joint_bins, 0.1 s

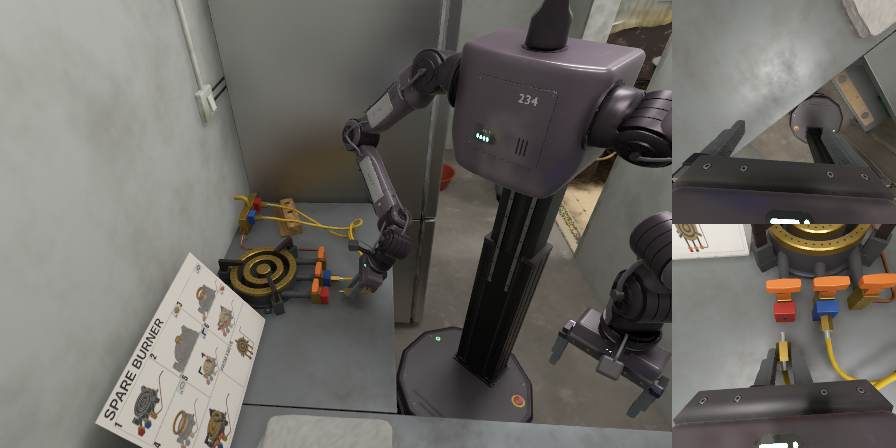R joints 15 47 -79 105 29 -78 93, 363 -228 57, 40 -38 -83, -68 -74 1, 20. L joints -29 105 19 127 -73 3 134, 348 348 298, 0 0 -100, 0 -100 0, 110. Torso joints 921. Base. Camera 859 357 915, -48 -62 -62, -76 65 -5

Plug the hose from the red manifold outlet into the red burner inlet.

123 126 136 123 124 132 127 0 128 128 128 128 128 128 128 255 128 128 128 128
